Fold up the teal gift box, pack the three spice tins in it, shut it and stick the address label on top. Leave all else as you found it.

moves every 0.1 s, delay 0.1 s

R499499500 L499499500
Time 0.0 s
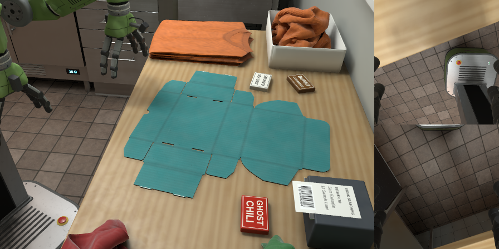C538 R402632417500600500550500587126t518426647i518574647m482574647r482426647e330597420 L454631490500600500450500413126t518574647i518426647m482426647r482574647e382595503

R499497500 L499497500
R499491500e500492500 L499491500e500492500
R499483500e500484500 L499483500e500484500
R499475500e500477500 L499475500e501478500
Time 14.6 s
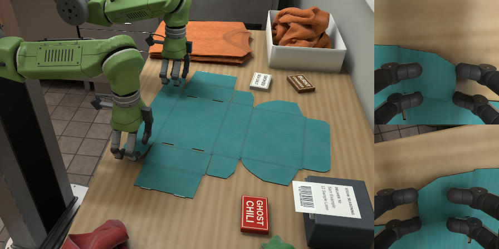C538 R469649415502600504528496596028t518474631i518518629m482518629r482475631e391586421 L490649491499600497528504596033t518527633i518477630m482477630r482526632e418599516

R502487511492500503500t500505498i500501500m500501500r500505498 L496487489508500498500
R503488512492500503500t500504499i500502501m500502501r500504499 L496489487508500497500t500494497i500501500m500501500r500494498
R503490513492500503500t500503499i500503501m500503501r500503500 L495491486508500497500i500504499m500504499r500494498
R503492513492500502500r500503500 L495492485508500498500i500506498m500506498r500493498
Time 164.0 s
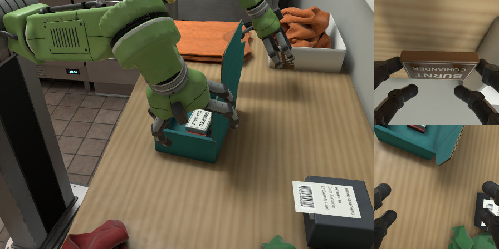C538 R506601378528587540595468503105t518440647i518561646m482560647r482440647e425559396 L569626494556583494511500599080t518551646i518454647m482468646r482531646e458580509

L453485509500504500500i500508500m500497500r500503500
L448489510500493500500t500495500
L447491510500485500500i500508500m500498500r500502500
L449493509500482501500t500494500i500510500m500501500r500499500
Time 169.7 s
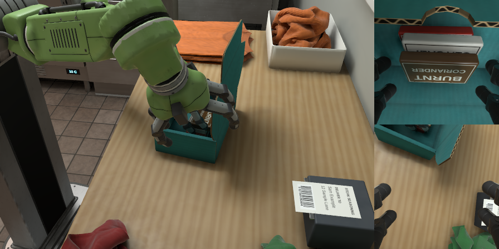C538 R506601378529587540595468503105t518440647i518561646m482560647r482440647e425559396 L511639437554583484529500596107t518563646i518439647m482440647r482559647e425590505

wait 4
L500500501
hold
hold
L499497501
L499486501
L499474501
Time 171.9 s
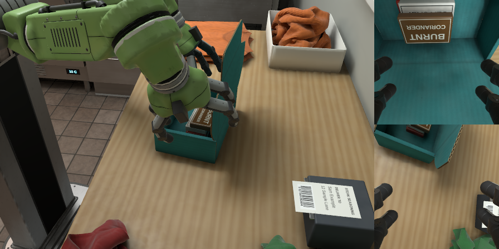C538 R506599380528585544595469499098t518443647i518557646m482557647r482443647e425557396 L513618443549586485536496593098t518557646i518442647m482443647r482557647e427583504

R506482519512505505500t500506500i500487500m500488500r500512500e509495497 L517488552515515511500t500494500i500512500m500512500r500488500e521489499
R505484519512505505500t500504500i500487500m500488500r500512500e509496497 L517490552516516511500t500496500i500512500m500512500r500488500
R505483519512505505500t500505500i500487500m500488500r500512500e508496498 L517489551515516511500t500495500i500512500m500512500r500488500e515490499
R504483519512505505500t500507500i500488500m500488500r500512500 L517489550514517511500t500493500i500512500m500512500r500488500
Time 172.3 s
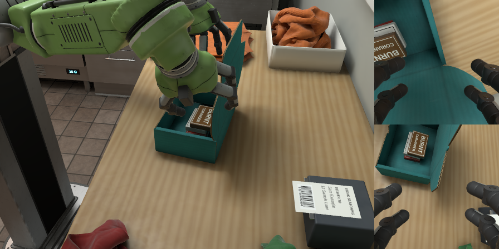C538 R509592388526580555596476488072t518453647i518541646m482542647r482459647e428556395 L519614464532594495557485581073t518546646i518457647m482458647r482542647e435578505

R504483519512505505500t500508500i500488500m500488500r500512500e506498499 L517490544511519511500t500492500i500512500m500512500r500488500
R505482519512505504500t500511500i500490500m500488500r500511500e506501499 L518490535508522511500t500489500i500512500m500512500r500488500
R505484521512505504500t500512500i500495500m500495500r500505500e506503500 L516493525503523510500t500488500i500505500m500505500r500495500
R506484522511504504500t500512500i500497500m500496500r500504500 L516494517499524510500t500488500i500505500m500505500r500496500
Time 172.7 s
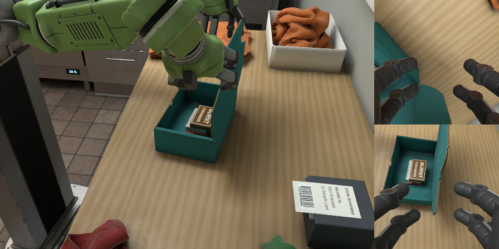C538 R511585395525571565597486478047t518463647i518526646m482527647r482473647e430555395 L526610482517598503579484560049t518537646i518472647m482472647r482527647e446573505

R506488524510504504500t500502499i500496499m500496499r500504499 L515495513497524509500t500499500i500504499m500504499r500496499
R507491526508503503500t500509497i500483495m500482495r500518495 L514495509495523508500t500492498i500518495m500518495r500482495
R507496527505502502500t500505500i500500501m500499500r500501500 L512496503491522506500t500496500i500501500m500501500r500499500
R507498528503501501500t500508499i500493498m500492498r500508498 L509497497486521504500
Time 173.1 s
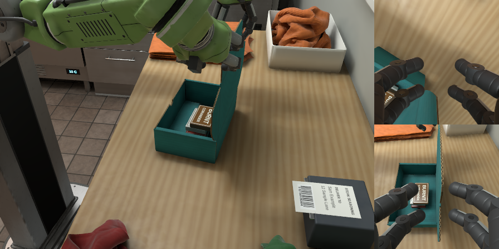C538 R514580405525563573596495471030t518473646i518519645m482519645r482481645e431554397 L532608488504600496595498530031t518527646i518480645m482480645r482519645e457567507

R507501527t500500501i500508502m500508502r500492502 L507498491483519502500
R508503526t500499501 L505499487480517501500
R507506524m500507502 L504500485479516501500
R506507521r500497501 L504500484479516500500
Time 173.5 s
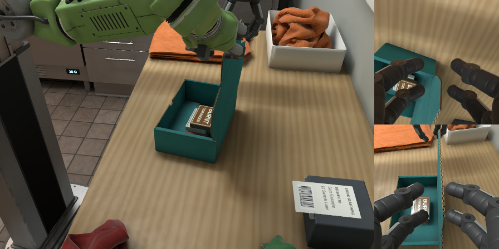C538 R517581416525562575595497470026t518478646i518520646m482520646r482480646e432556401 L535608484495596474600506502030t518523646i518478646m482478646r482522646e463565510

R505508517 L505500484479516500500
R504509515 L504501483479515500500
R503511514 L501508481483512501500
R503511513 L497516479488509500500
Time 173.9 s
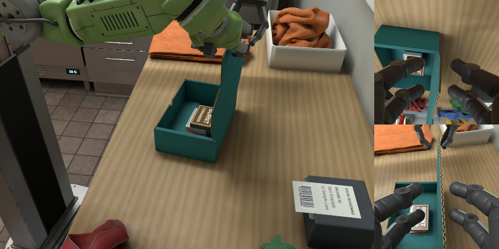C538 R520584424525562575595497470030t518477646i518523646m482523647r482477647e433559404 L537608476485585449597503478030t518523646i518477646m482477646r482522646e470565513

R502509511 L494522479
R502507510 L493522481
R500504507 L494514488
hold
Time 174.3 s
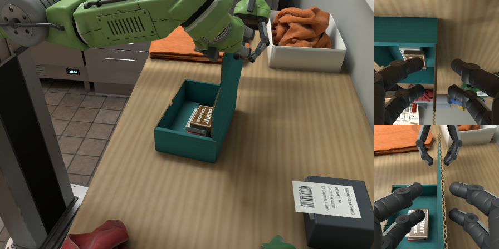C538 R522588429525562575595497470030t518477646i518523646m482523647r482477647e433561406 L536616468481579442595501469030t518523646i518477646m482477646r482522646e471569512

hold
hold
hold
hold
hold
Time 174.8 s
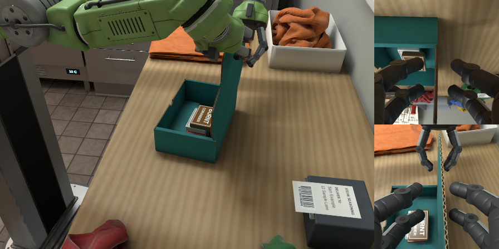C538 R522589429525562575595497470030t518477646i518523646m482523647r482477647e433561406 L536617467481579442595500470030t518523646i518477646m482477646r482522646e470570511

L498498499
hold
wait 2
R499500501t500505500i500496500m500495500r500505500 L498499502t500496500i500504500m500505500r500496500
R499500502 L498499503499500501500
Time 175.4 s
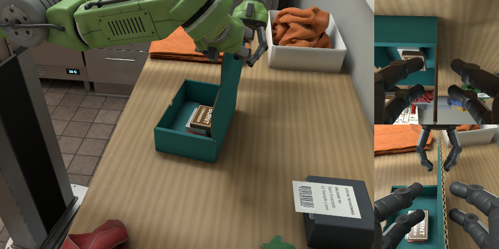C538 R522589429525562575595497470030t518477646i518523646m482523647r482477647e433561407 L536617467481579442595500470030t518523646i518477646m482477646r482522646e470570511

R499499502t500505500m500495500r500505500 Lt500496500i500505500m500505500r500495500
Rt500505500i500496500m500495500r500505500 Lt500496500i500504500m500505500r500495500
Rt500505500i500496500m500495500r500505500 Lt500496500i500504500m500505500r500495500
Rt500505500i500496500m500495500r500505500 Lt500496500i500504500m500505500r500495500
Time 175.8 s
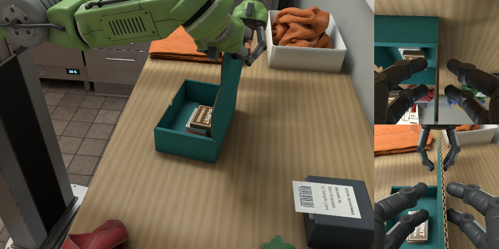C538 R522589430525562575595497470019t518484646i518519646m482517647r482483647e433561407 L536617467480578441595501470020t518518646i518482646m482483647r482517646e471570512

Rt500505500i500496500m500495500r500505500 Lt500496500i500504500m500505500r500495500
R498499500500500499500t500505500i500496500m500494500r500505500 Lt500496500i500505500m500505500r500495500
R497499501499500497500t500505500i500496501m500494500r500505500 Lt500496500i500505500m500505500r500495500
R496500501498500495500t500505500i500496501m500494500r500505500 Lt500496500i500505500m500505500r500495500
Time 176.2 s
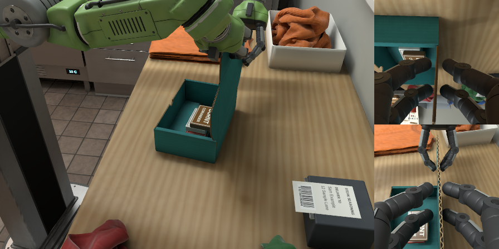C538 R522589430525562575595497470008t518490646i518514646m482512647r482489647e433562407 L536617467480578441595501470010t518513646i518487646m482489647r482511647e471570512

R494500502497499491500t500504500i500495500m500500499r500505500 L498499501t500496500i500505500m500500499r500495500
R492501502496500486500i500494500r500505500 Lt500496500i500505500m500499499r500495500
R491502503494500481500t500504498i500492497m500490496r500507497 Lt500498500i500505500
R489503504493500477500t500513493i500477488m500476489r500521488 Lt500492496i500513493m500517493r500487493
